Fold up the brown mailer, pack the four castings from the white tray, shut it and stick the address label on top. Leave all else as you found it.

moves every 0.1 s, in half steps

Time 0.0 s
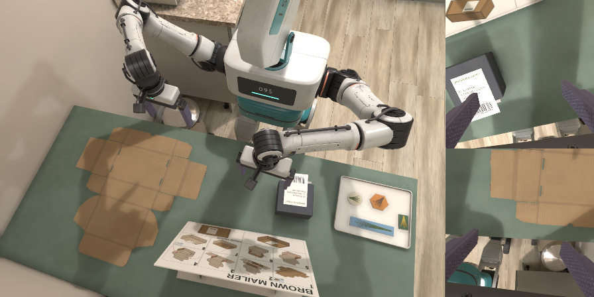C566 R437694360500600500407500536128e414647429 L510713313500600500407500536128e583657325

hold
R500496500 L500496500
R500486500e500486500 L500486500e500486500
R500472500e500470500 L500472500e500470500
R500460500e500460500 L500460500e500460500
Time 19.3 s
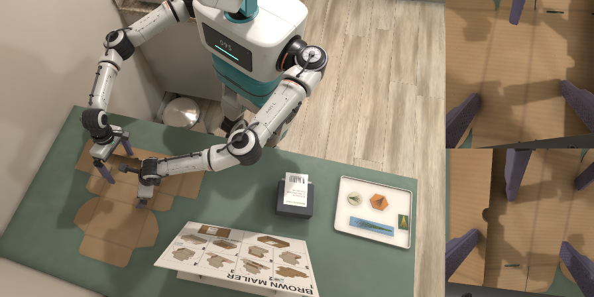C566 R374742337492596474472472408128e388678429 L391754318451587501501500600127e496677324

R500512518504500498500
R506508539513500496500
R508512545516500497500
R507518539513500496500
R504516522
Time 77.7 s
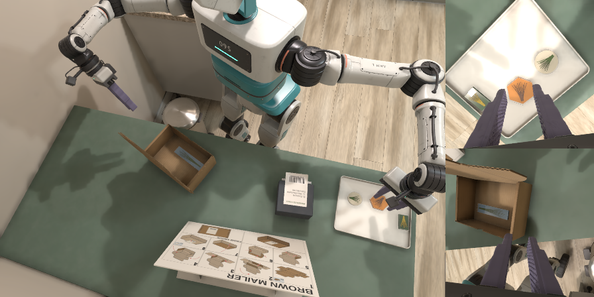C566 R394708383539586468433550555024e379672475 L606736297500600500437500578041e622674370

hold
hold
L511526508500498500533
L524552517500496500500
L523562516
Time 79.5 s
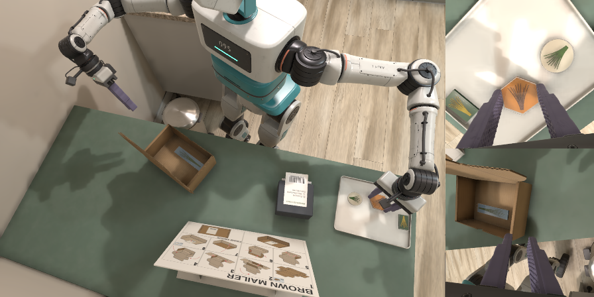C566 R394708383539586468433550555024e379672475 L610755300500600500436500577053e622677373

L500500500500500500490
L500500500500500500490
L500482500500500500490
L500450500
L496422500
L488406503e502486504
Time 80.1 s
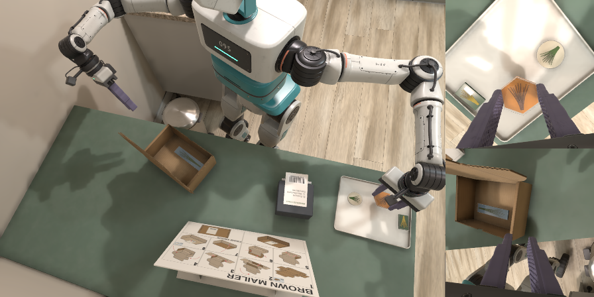C566 R394708383539586468433550555024e379672475 L609742300500600500436500577053e622674374

L462410509500498500500e500490496
L426430518500496500500e499494494
L399458524503496501500e498494481
L384484527503496501500e496500473
L373498526503496501500
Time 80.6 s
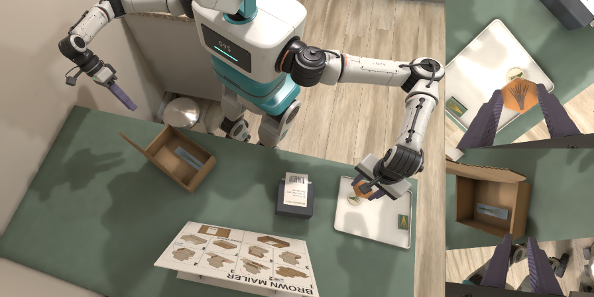C566 R394708383539586468433550555024e379672475 L585729306501600500433501574053e622673371

L366500520501496502500
L361504516501496502500
L357504511501494502500e468496402
L352502507
L349502504501496502500
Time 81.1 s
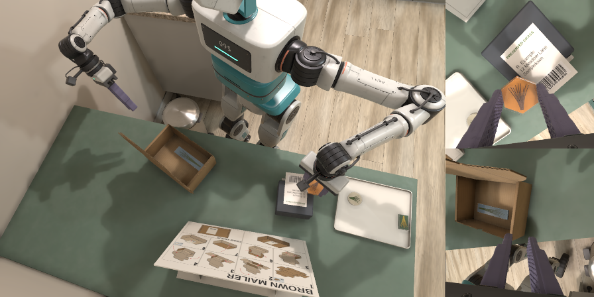C566 R395708383539587468433550555024e379672475 L547729309502600500430501572053e614670347

L352502511502494504500
L363502519500494504500
L374502529499496503500
L382502541501496502500
L388502549501496502500e402488434
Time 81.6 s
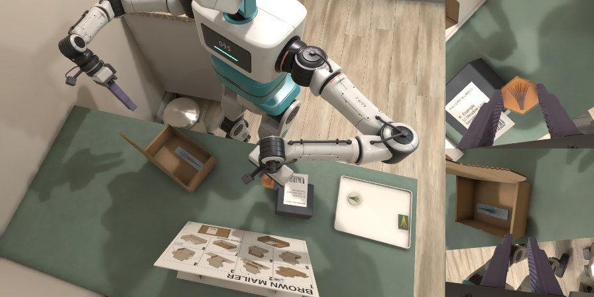C566 R394708383539587468433550555024e379672475 L512730317501600500427501568053e589667319

L395500553501494502500e397486443
L395500553e388486452
L393502549501496502500
L389500542499496503500
L388500539501496502500
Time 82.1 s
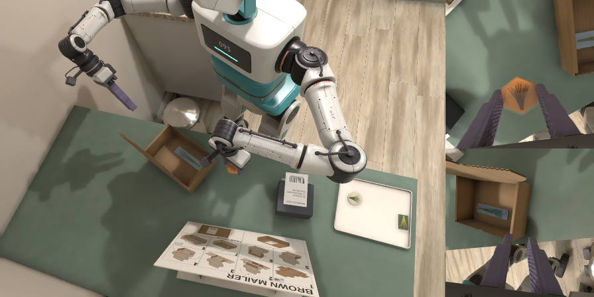C566 R394708383539586468433550555024e379672475 L482730330501600500424501565053e556664307

L385502533
L383502530499498503500
L384500527e388492516
L383498525
L383498525
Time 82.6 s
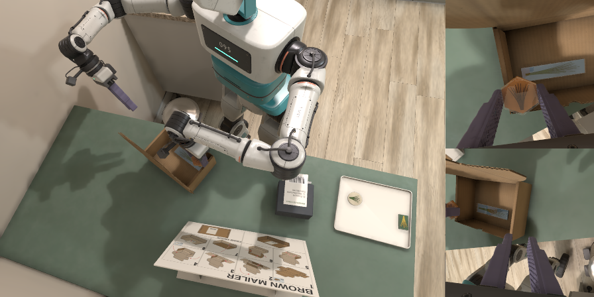C566 R394708383539587468433550555024e379672475 L450730339501600500423501564053e522663310

L383500525501498502500
L385504524
L385506524
L408530520e424512554
L447568510e461530530
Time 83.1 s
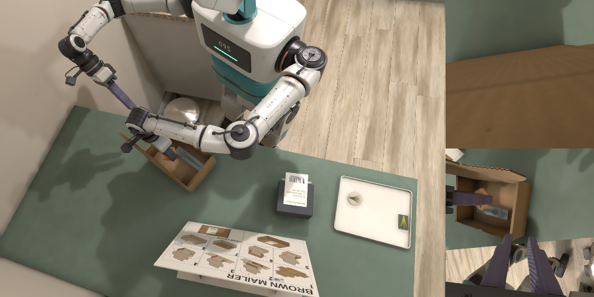C566 R394708383539586468433550555024e379672475 L423733346502600501422501563053e495665325

L479590499e486542511
L496592495499500503500
L498574496
L501552497
L502530499
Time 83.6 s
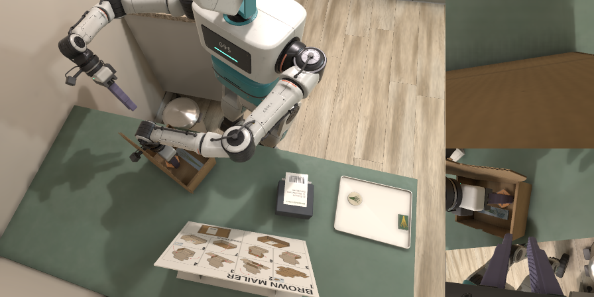C566 R394708383539586468433550555024e379672475 L421755346501600500422500563053e492676327

hold
hold
L500502500
hold
L500502500500500500510
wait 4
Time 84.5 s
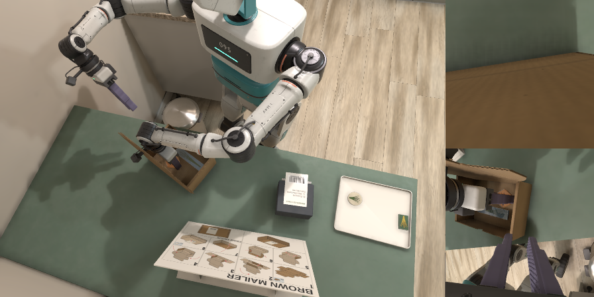C566 R394708383539586468433550555024e379672475 L421755346500600500422500563063e493677327

hold
L500482500
L500452500
L500424500
L500406500
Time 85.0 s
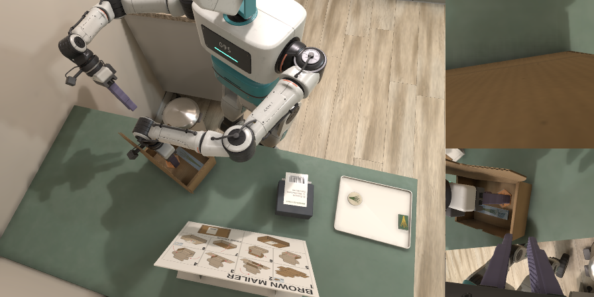C566 R394708383539586468433550555024e379672475 L421746346500600500422500563063e493672326

L519410493500502500500
L552430484500506500500e547456464
L583458474500510500500
L606482467501514497500
L618496463501516497500
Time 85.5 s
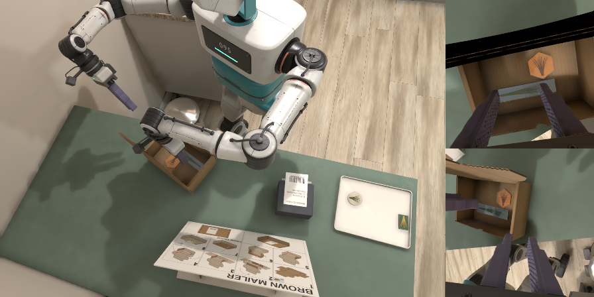C566 R394708383539586468433550555024e379673475 L437730340500600500427500568063e508663315

L620502462502516499500
L620502464501516497500e620498462
L622502463501518497500
L620502464501518497500
L620502464501518497500
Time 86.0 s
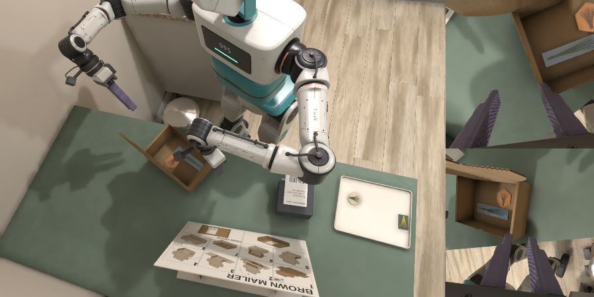C566 R394708383539586468433550555024e379673475 L470730330499600500439499579063e542664306

L622502463501520497500
L622502463501522497500e628504521
L620500462501524497500e629500533
L619500461499524498500
L617502457499524498500
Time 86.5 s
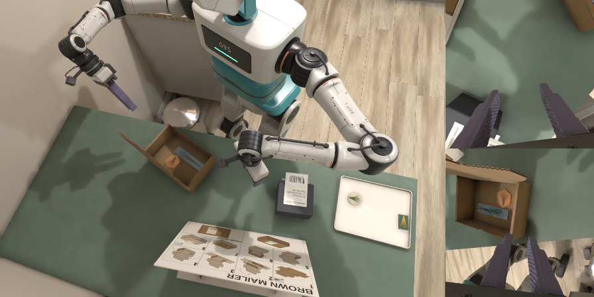C566 R394708383539586468433550555024e379673475 L503729320499600500457500590063e579666313

L614500456501526497500
L618500459501526497500
L622500463499524498500
L625500469499524498500
L625500469499524498500
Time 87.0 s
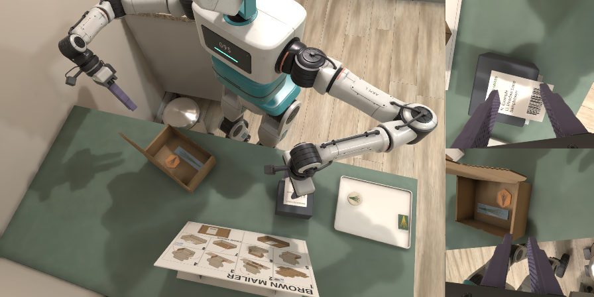C566 R394708383539586468433550554024e379673475 L536729309499600501480499598063e607670336

L623500465498524496500e554514585
L623500465498524496500e540512574
L620500464499524498500e533508568
L620500464499524498500e522508556
L620500462499524498500e517504545
